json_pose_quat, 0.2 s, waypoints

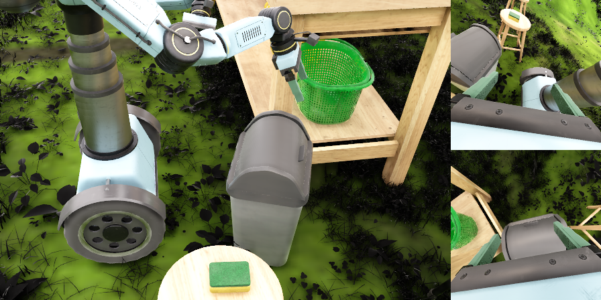R 599 -218 691, 41 -16 -90, -35 -94 0, 110. L 318 59 676, -24 -80 -55, -97 16 19, 110. Camera 222 -1238 1360, 12 75 -65, 99 -15 1
{"right": {"position": [0.599, -0.218, 0.691], "rotation": [0.041, 0.958, -0.175, 0.224], "gripper": 0.110}, "left": {"position": [0.318, 0.059, 0.676], "rotation": [0.410, 0.603, -0.641, 0.238], "gripper": 0.110}}

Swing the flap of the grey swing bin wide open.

{"right": {"position": [0.599, -0.218, 0.671]}, "left": {"position": [0.318, 0.059, 0.655]}}
